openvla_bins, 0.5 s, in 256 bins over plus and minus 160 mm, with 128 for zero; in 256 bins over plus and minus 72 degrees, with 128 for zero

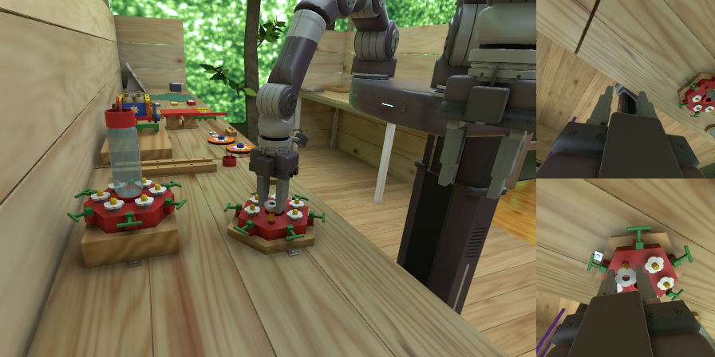R 8 55 708, -4 93 37, -83 -24 50, 36. L 253 2 399, -4 93 36, -72 -28 64, 44. Base. Camera 405, 4 -93 -37

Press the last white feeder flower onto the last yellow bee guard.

128 133 130 128 128 128 70 128 128 128 128 128 128 119 128 128 128
